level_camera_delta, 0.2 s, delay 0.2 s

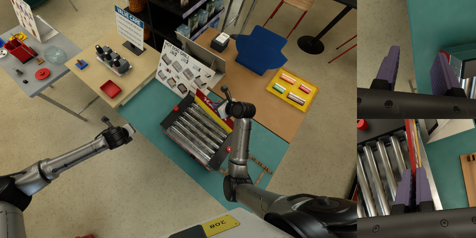R 200 663 330, -43 75 50, 76 0 65, 5. L -262 692 197, -7 91 40, 81 -18 56, 45. Base. Head -17 69. Camera 942, 0 93 36, 100 0 0

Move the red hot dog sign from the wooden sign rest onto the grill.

R509503509500489500495 L500500500 B500500500
